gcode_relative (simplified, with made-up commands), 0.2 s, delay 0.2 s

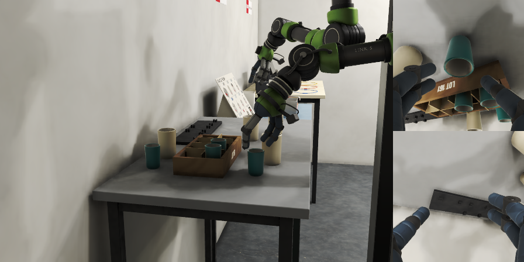R 303 -498 193, 39 15 -91, -27 96 4, 77, tips 0 -48 146, 12 47 147, -12 46 147. L 354 166 93, 26 -31 -91, 76 65 0, 59, tips 0 38 145, 12 -37 147, -12 -38 146. Base. Camera 452 1235 355, 6 -98 -21, -100 -5 -2

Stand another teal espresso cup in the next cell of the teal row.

T1 G91 G1 X0.0 Y0.0 Z0.0 A0.0 B0.0 C0.0 S77.7
T2 G91 G1 X0.0 Y-0.9 Z-13.2 A0.0 B0.0 C0.0 S44.3
T2 M100 (thumb) 0.0 -2.6 0.0
T2 M100 (index) 0.0 2.5 0.0
T2 M100 (middle) 0.0 2.6 0.0
